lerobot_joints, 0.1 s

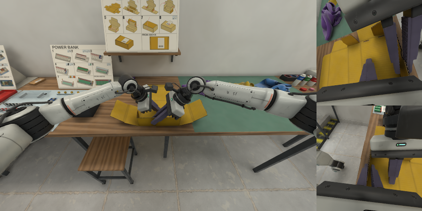R joints 82 32 -90 92 -72 54 -40, 485 20 46, -1 63 -78, 100 2 0, 13. L joints 72 25 -77 83 -103 61 -39, 580 -5 20, 26 -47 -84, -96 -2 -29, 0. Torso joints 302. Base. Head 0 43. Camera 152 0 457, 73 0 -68, 0 -100 0
{"right_j1.pos": 82.3, "right_j2.pos": 32.2, "right_j3.pos": -90.0, "right_j4.pos": 91.5, "right_j5.pos": -72.4, "right_j6.pos": 54.1, "right_j7.pos": -40.1, "right_grip.pos": 10, "left_j1.pos": 72.5, "left_j2.pos": 24.9, "left_j3.pos": -76.7, "left_j4.pos": 82.9, "left_j5.pos": -103.1, "left_j6.pos": 60.8, "left_j7.pos": -38.5, "left_grip.pos": 0, "t1.pos": 302.0, "forward.pos": 0.0, "left.pos": 0.0, "turn_left.pos": 0.0, "pan.pos": 0.0, "tilt.pos": 43.0}

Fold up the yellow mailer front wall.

{"right_j1.pos": 81.7, "right_j2.pos": 31.8, "right_j3.pos": -89.9, "right_j4.pos": 91.6, "right_j5.pos": -72.8, "right_j6.pos": 52.8, "right_j7.pos": -40.1, "right_grip.pos": 10, "left_j1.pos": 72.2, "left_j2.pos": 24.6, "left_j3.pos": -76.9, "left_j4.pos": 82.4, "left_j5.pos": -102.9, "left_j6.pos": 61.0, "left_j7.pos": -38.8, "left_grip.pos": 0, "t1.pos": 301.8, "forward.pos": 0.0, "left.pos": 0.0, "turn_left.pos": 0.0, "pan.pos": -0.1, "tilt.pos": 43.0}
